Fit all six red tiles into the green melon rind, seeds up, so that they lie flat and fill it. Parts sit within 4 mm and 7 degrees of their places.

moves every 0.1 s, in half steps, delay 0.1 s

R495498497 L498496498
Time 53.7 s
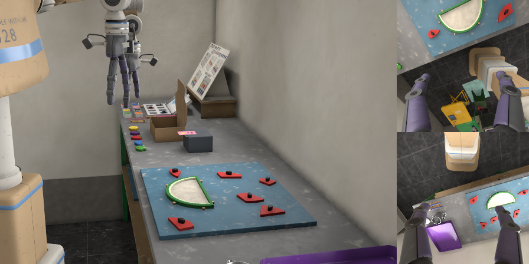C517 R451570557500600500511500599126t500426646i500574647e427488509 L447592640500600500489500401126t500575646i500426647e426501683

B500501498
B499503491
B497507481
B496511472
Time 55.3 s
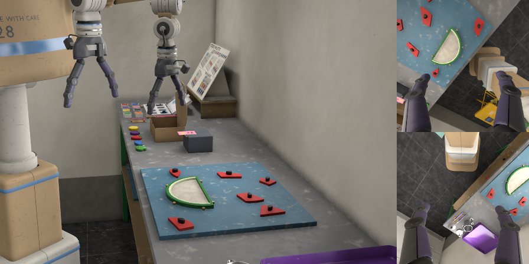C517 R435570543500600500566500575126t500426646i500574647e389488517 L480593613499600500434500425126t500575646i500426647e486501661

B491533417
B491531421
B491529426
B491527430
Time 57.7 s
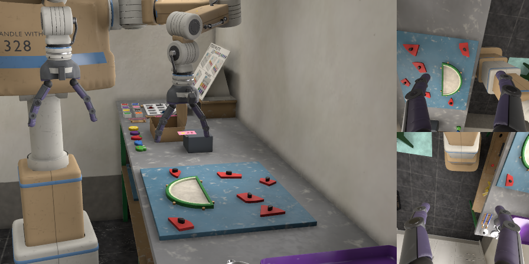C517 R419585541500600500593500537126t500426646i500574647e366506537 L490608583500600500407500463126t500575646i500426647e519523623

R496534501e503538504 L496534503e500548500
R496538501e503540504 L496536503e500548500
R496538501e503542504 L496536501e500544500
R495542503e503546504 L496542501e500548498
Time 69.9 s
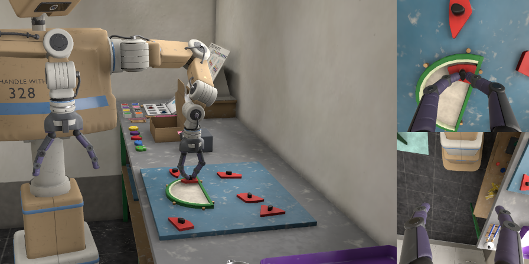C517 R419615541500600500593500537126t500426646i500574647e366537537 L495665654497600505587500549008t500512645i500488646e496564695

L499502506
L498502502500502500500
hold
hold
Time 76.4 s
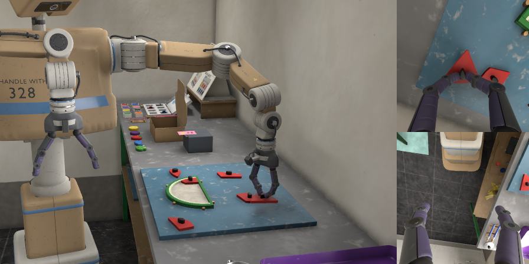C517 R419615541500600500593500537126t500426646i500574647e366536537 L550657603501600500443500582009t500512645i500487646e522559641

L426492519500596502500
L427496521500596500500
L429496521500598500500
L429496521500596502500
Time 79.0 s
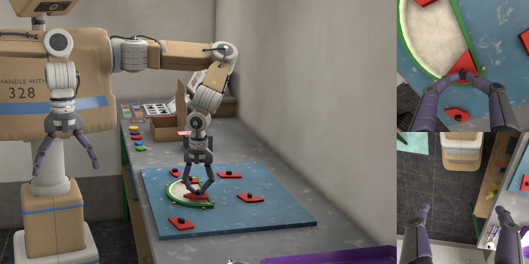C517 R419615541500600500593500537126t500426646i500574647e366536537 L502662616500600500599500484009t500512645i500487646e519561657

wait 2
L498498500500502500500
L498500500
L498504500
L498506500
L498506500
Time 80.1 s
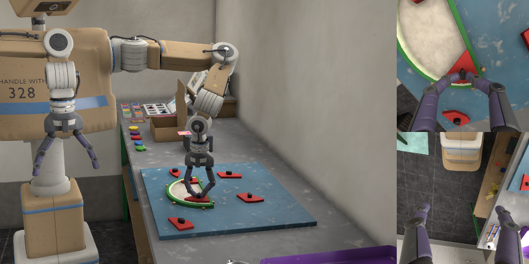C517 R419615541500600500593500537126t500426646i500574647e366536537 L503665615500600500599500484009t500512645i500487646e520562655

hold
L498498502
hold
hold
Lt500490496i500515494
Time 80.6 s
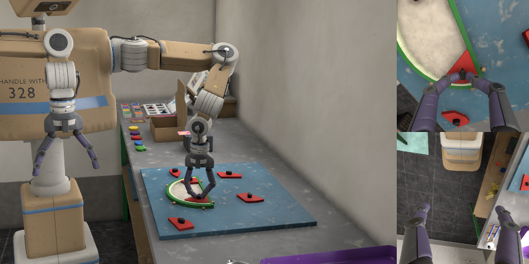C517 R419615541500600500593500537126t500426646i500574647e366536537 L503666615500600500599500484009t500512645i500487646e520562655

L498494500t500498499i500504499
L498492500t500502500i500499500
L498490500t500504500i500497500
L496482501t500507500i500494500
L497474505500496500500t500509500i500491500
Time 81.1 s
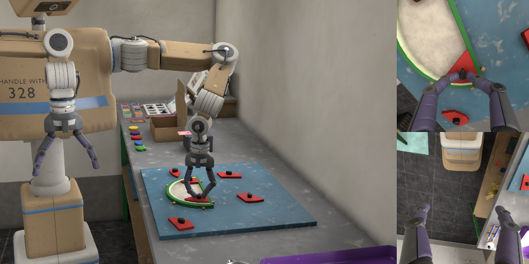C517 R419615541500600500593500537126t500426646i500574647e366536537 L503665615500600500599500484015t500516645i500485646e520562655

L506468521500482500500t500506500i500493500
L520468545500464500500
L533474579502440500500
L546482603502418500500
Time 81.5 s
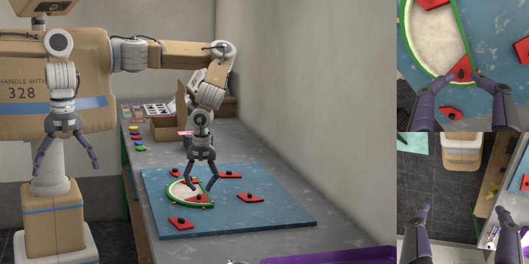C517 R419615541500600500593500537126t500426646i500574647e366536537 L506659621500600500600500502029t500523645i500477646e516560669

L553490616500406500500e435492612
L553494618500404498500e432496596
L551496618500404498500e434498577
L551498616502406500500e445496558
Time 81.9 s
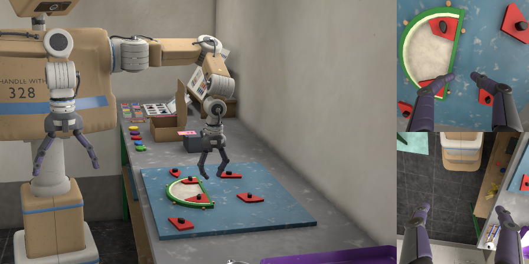C517 R419615541500600500593500537126t500426646i500574647e366536537 L517657645500600500577500564029t500523645i500477646e501558690

L552504614502406500500e455502540
L552510612502410498500e465506528
L539518588502430498500e480512514
L525524560500452498500
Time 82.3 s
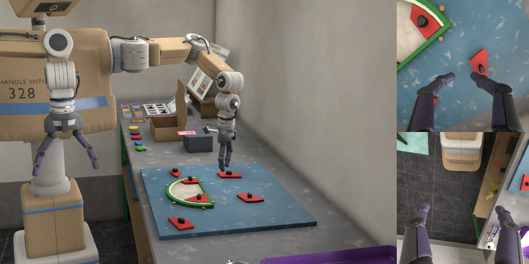C517 R419615541500600500593500537126t500426646i500574647e366536537 L529659669500600500522500598029t500523645i500477646e494559697

L510516531502476498500
L502504510502492500500
hold
hold
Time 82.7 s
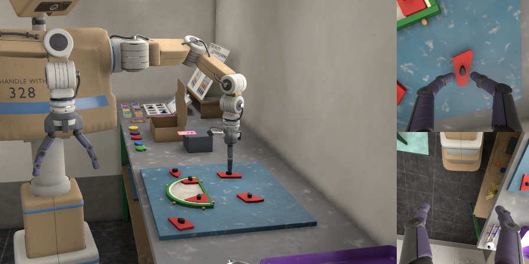C517 R419615541500600500593500537126t500426646i500574647e366537537 L531662674500600500505500600029t500523645i500477646e494560697

L496512501t500497500i500504500
L496524501
L498520500t500497500i500504500
L498508500t500497500i500504500
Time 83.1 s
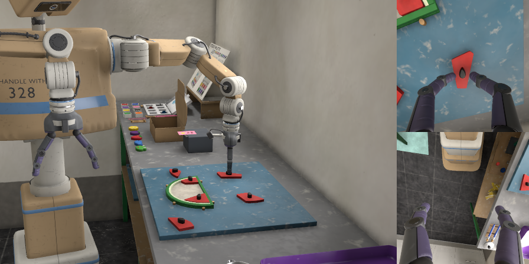C517 R419615541500600500593500537126t500426646i500574647e366537537 L531666674500600501506499600024t500520645i500480646e495562696

Lt500497500i500504500
L498498500t500497500i500504500
Lt500497500i500504500
Lt500497500i500504500
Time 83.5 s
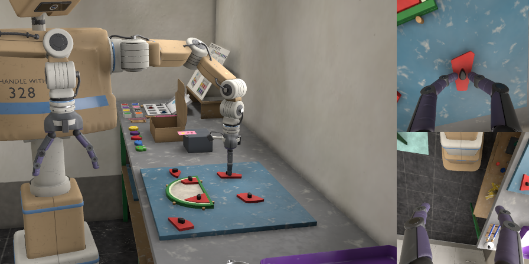C517 R419615541500600500593500537126t500426646i500574647e366537537 L531667674500600501506499600016t500517645i500484646e495562696

Lt500497500i500504500
Lt500497501i500505500
Lt500496499i500508497
Lt500490495i500516492
Lt500485492i500523488
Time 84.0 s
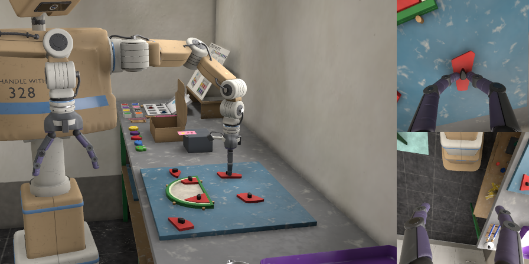C517 R419615541500600500593500537126t500426646i500574647e366537537 L531667674500600501506499600011t500514646i500487647e495562696

Li500521489
L496494501t500485493i500522489
L496482501
L496468499498504498500t500490496i500515493
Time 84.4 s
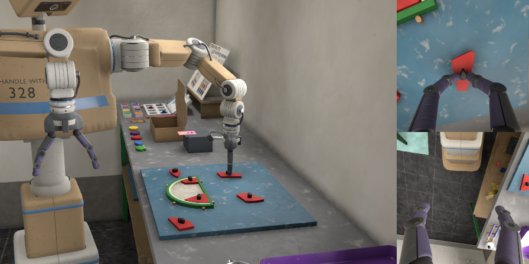C517 R419615541500600500593500537126t500426646i500574647e366537537 L531667674500600501506499600009t500514645i500488646e495562696

L487456486498518498500t500494498i500509497
L475452470500538500500
L458460447502566500500t500492497i500511496e502482500
L447474429500590500500t500491496i500514494e509490492
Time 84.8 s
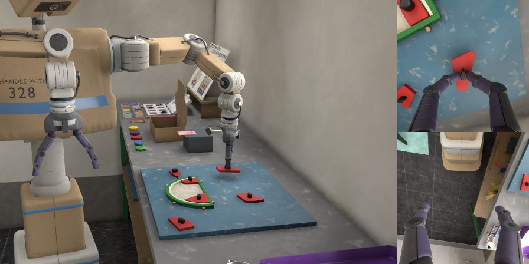C517 R419615541500600500593500537126t500426646i500574647e366536537 L528658670500600500525500597010t500514645i500488646e493557698

L441488422500600500500t500489496i500516493e521492483
L441494420500602502500t500488495i500518492e533498473
L439498421500602502500t500486494i500520490
L441498420500602502500t500485493i500522489
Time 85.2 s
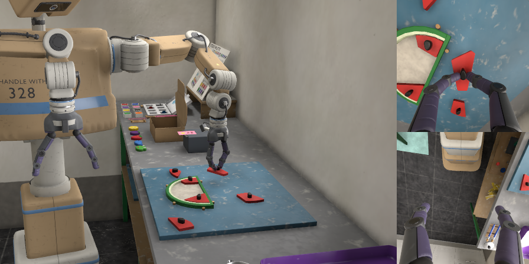C517 R419615541500600500593500537126t500426646i500574647e366537537 L516656653501600500583499556009t500514645i500488646e499556693

L441496422500600500500
L440496418498602500500
L442498418498604502500
L447498421500600502500
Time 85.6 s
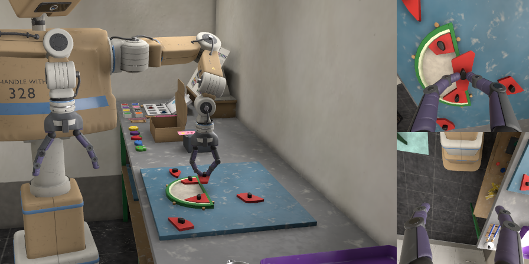C517 R419615541500600500593500537126t500426646i500574647e366537537 L504656637501600500599499485009t500513645i500488646e510557678

L455500440500578500500
L463506461498552500500t500488495i500519492
L478516484498526500500t500492497i500512495
L491522498t500494498i500509497
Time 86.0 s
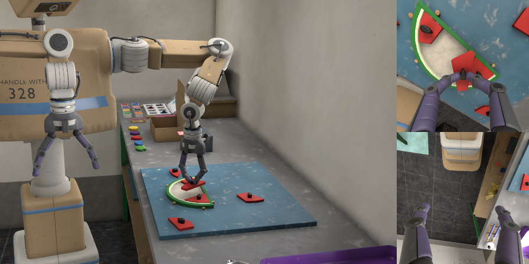C517 R419615540500600500593500537126t500426646i500574647e366537537 L496658625500600500579500439009t500514645i500488646e517560665

L496520501500500500500t500493497i500511495
L498514500t500493497i500510496
hold
hold
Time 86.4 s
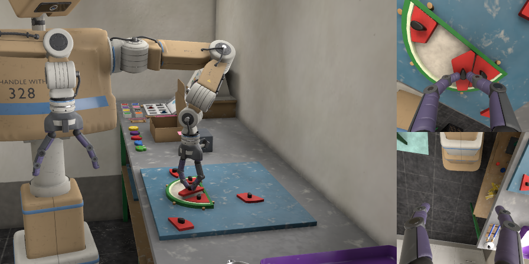C517 R419615541500600500593500537126t500426646i500574647e366537537 L496662625500600500578500438010t500514646i500488646e518561663

hold
hold
L498498500
L498500498
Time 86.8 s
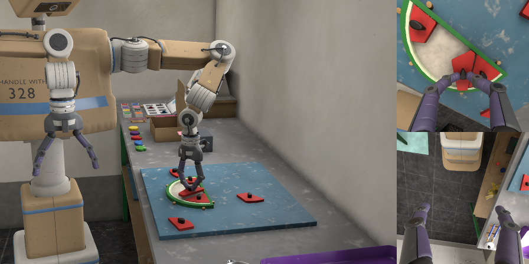C517 R419615541500600500593500537126t500426646i500574647e366537537 L496662625500600500579500438010t500514646i500488646e518561663

L496504499
L496508501
L498508500500502500500
L499504496500506500500
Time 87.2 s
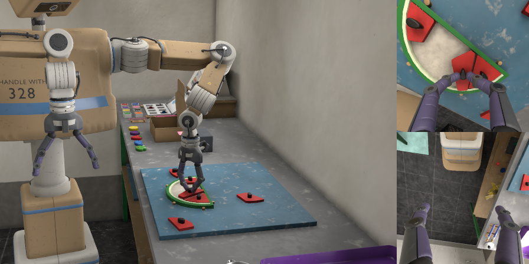C517 R419615541500600500593500537126t500426646i500574647e366537537 L496664624500600500578500438010t500514646i500488646e518562662

L501502494500508500500
L501502496500506498500
L498502500
hold
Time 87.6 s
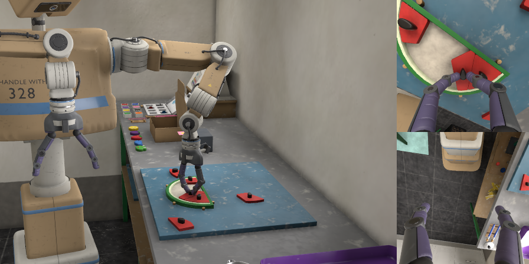C517 R419615541500600500593500537126t500426646i500574647e366537537 L496665624501600500576500435010t500514645i500488646e518562661

hold
L498496500t500494498i500509497
L498494500t500497499i500504499
Lt500501500i500499500
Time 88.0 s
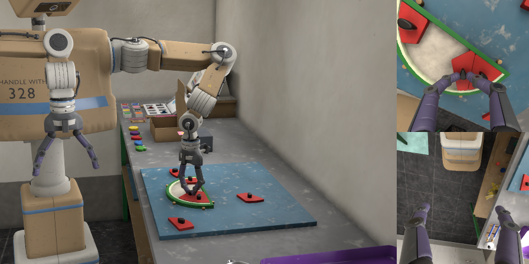C517 R419615541500600500593500537126t500426646i500574647e366537537 L496665624501600500576499435011t500514646i500487647e518562661

L498492500t500503500i500498500
L498482500t500505500i500496500
L498472498500504500500t500509500i500490500
L494468481500516500500t500506500i500492500
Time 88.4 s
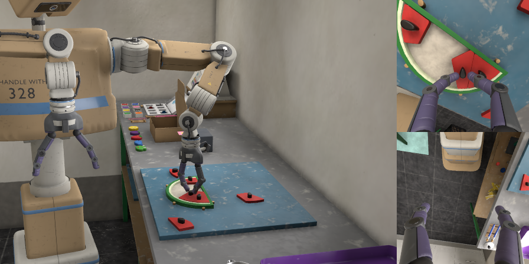C517 R419615541500600500593500537126t500426646i500574647e366537537 L496662623501600500575499434021t500520646i500483647e518561662

L491470457500534502500
L488474421500560500500e521502412
L487482397502580500500e519502377
L487490386502590498500e511498367
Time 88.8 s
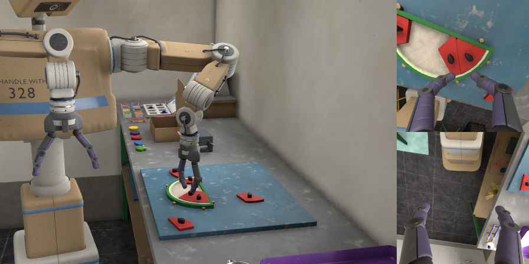C517 R419615541500600500593500537126t500426646i500574647e366536537 L494658608500600500544500410029t500523646i500477647e521562646

L482496385500592500500
L482502385500592500500
L483508391500586500500
L486520413498568500500
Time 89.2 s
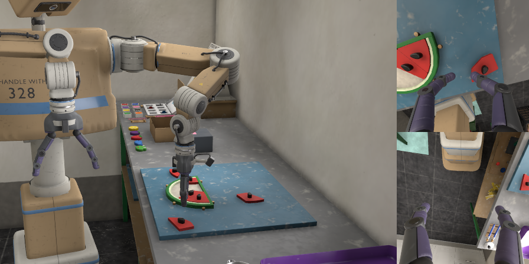C517 R419615541500600500593500537126t500426646i500574647e366536537 L491659584500600501480501402029t500523646i500477647e519562620

L490524441498548500500
L494516473498524498500
L496504493498508498500
L498498502
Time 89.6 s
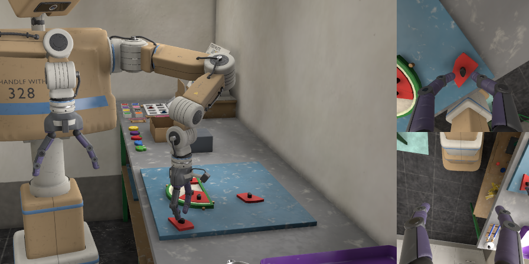C517 R419615541500600500593500537126t500426646i500574647e367536537 L490663576500600500459500409029t500523646i500477647e516564613

hold
L498500502t500496500i500505500
L498512500
L498522502t500496501i500505500
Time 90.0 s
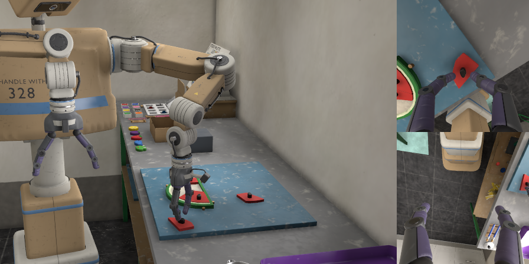C517 R419615541500600500593500537126t500426646i500574647e366536537 L490664576500600500459500409023t500520646i500480647e516565613

L498518502t500496501i500506500
L498510502t500495500i500506500
Lt500494500i500506500
L496498501t500494500i500506500
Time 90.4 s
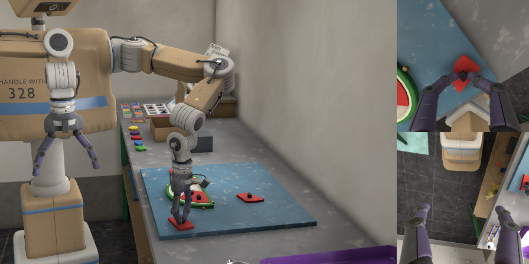C517 R419615541500600500593500537126t500426646i500574647e366536537 L491667576500600500459500409012t500515647i500486647e516567613

Lt500498499i500502499
Lt500493497i500511495
Lt500488493i500520490
Lt500484492i500524487
Li500524488
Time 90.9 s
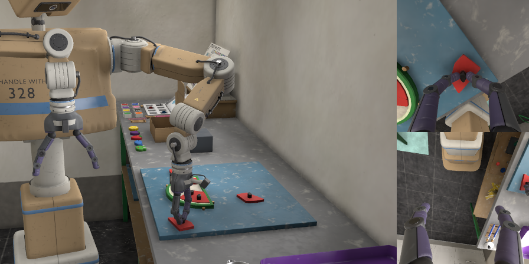C517 R419615541500600500593500537126t500426646i500574647e367536537 L490667576500600500459500409009t500513645i500488646e516567613

hold
hold
L498482500
L499468504500498500500
L499454516500484500500
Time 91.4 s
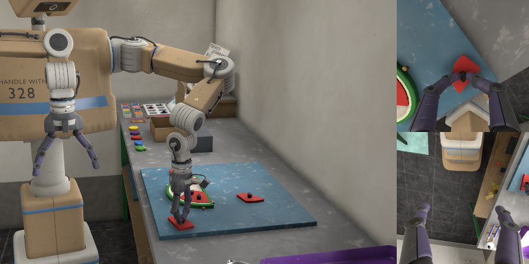C517 R419615541500600500593500537126t500426646i500574647e366536537 L490665576500600500459500409009t500513645i500488646e516565613

L500450531500462500500
L503460553500434500500e516478546
L504474571500414500500
L507486580500400500500
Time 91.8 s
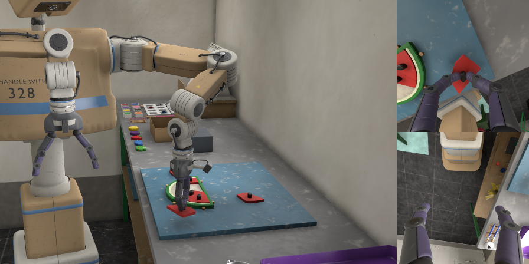C517 R419615541500600500593500537126t500426646i500574647e367536537 L491657584500600499492499400009t500513645i500488646e520561624

L507496582500398502500
L507498580502400502500
L506496578502400500500
L506496578502400500500
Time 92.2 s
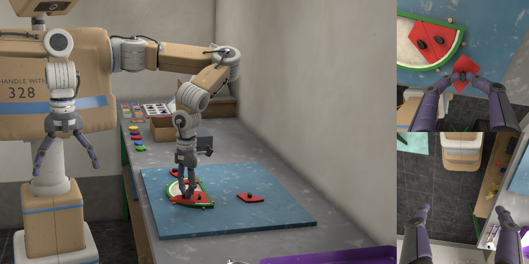C517 R419615541500600500593500537126t500426646i500574647e366536537 L493656601500600500560500420009t500513645i500488646e521562641

L507498580500400500500
L511498582500398500500
L516496578500398500500
L518496576500398500500
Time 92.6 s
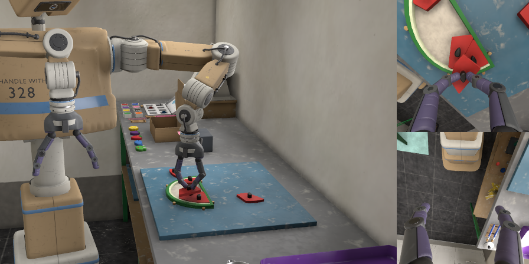C517 R419615541500600500593500537126t500426646i500574647e366536537 L496656618500600500598500481009t500513645i500488646e518560661

L518498578502398500500e462490594
L515498581502400500500
L506498578500406500500
L493500567500422500500
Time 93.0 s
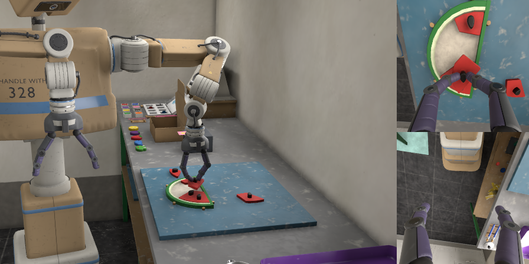C517 R419615541500600500593500537126t500426646i500574647e366536537 L500656634500600500586500551009t500513645i500488646e509558680

L485506544500448500500
L486516521500474500500
L493524508
L498522500
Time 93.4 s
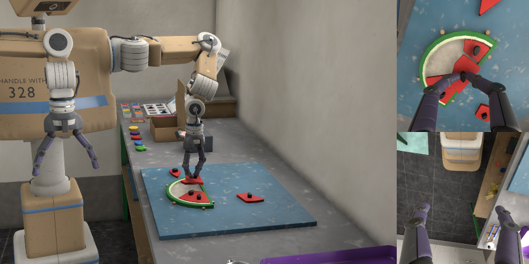C517 R419615541500600500593500537126t500426646i500574647e366536537 L498659642500600500564500577009t500513645i500488646e506557684

L498512500
L498504500
hold
hold
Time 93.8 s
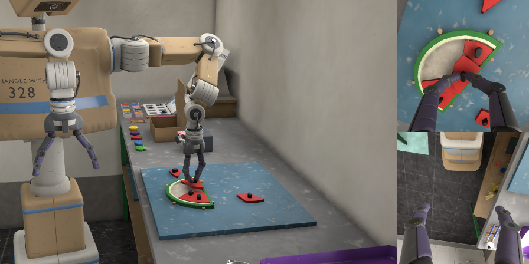C517 R419615541500600500593500537126t500426646i500574647e366536537 L498662642500600500565500576009t500513645i500488646e507557683

hold
L498498500
hold
L498502500500498500500
L496506501
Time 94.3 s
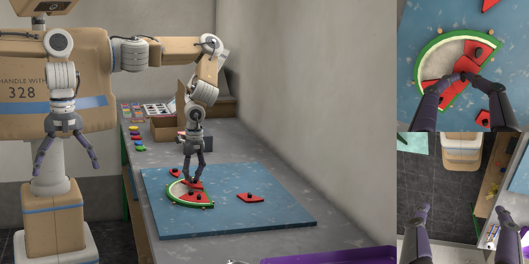C517 R419615541500600500593500537126t500426646i500574647e366536537 L498663642500600500564500576009t500513645i500488646e508557683

L496508501
L498506502
L500504502
L500504502e506496489
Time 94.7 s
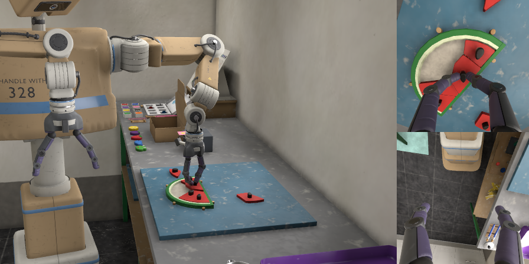C517 R419615541500600500593500537126t500426646i500574647e366536537 L498665642500600500564500577009t500513645i500488646e508558682

L498502502
L498500502
hold
hold
Lt500485494i500522490
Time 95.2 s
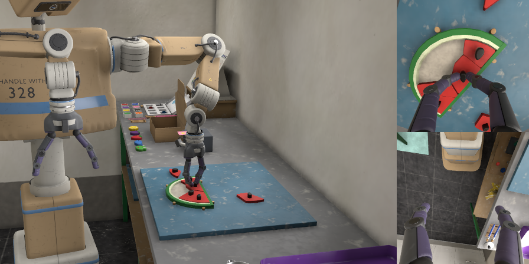C517 R419615541500600500593500537126t500426646i500574647e366536537 L499666642500600500564500577009t500513645i500488646e509557681

Lt500493497i500511496
L498496500t500501500i500500501
L498494500t500503500i500498500
L498492500t500504500i500496500
L496484501t500509500i500491499
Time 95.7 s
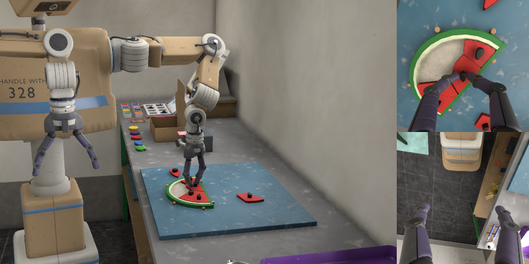C517 R419615541500600500593500537126t500426646i500574647e366536537 L499665642500600500564500577014t500516646i500486647e509557681

L496472501t500507500i500491499
L496458501i500494500
L498452500
L498466502
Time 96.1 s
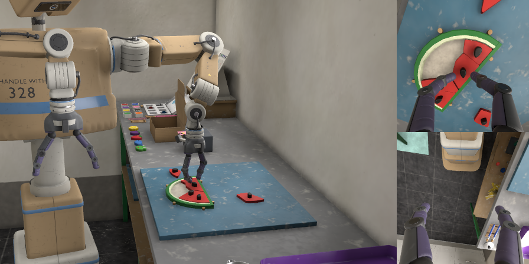C517 R419615541500600500593500537126t500426646i500574647e366536537 L498659642500600500564500577029t500523646i500478646e506555685

hold
hold
hold
hold
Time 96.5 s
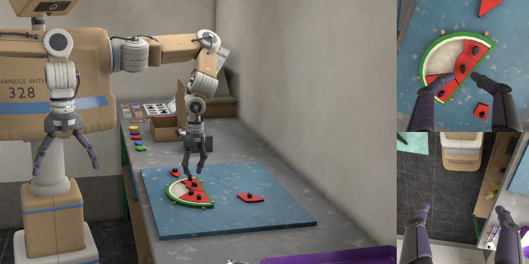C517 R419615541500600500593500537126t500426646i500574647e366536537 L499656642500600500564500577030t500523646i500477646e506554685

B500499501
B498496511
B494489528
B490482545
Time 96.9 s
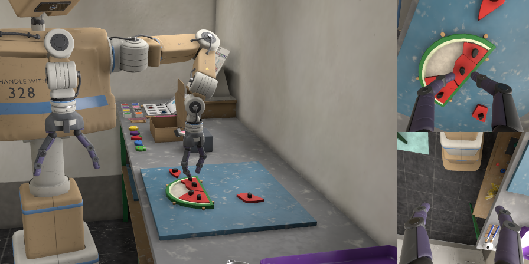C517 R420615542500600500591500540126t500426646i500574647e367536536 L496657646499600500561500579030t500523646i500477646e501554690

B489478553
B489478553
B492484541
B495491524
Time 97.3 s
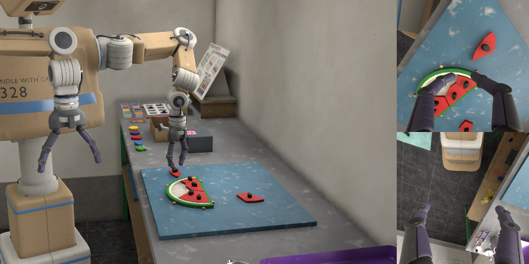C517 R419615549500600500585500553126t500426646i500574647e370536536 L480656663500600500549500587030t500523646i500477646e480554707

hold
hold
hold
hold
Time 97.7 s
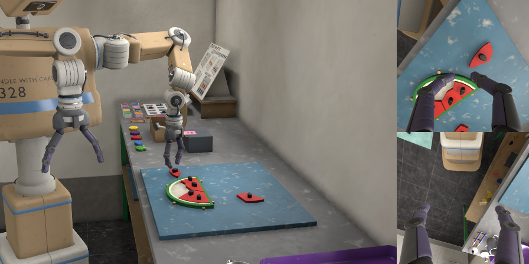C517 R421615550500600500584500554126t500426646i500574647e370536536 L480657664500600500548500588030t500523646i500477646e478554708

hold
hold
hold
L498516509500486500500
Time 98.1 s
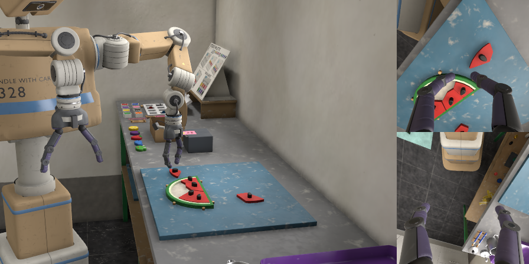C517 R420615550500600500584500554126t500426646i500574647e370536536 L480656664500600500548500588030t500523646i500477646e478554708

L498532519500466500500
L498524531500444500500
L498508541500426498500e468494525
L498500547500418498500e457492531
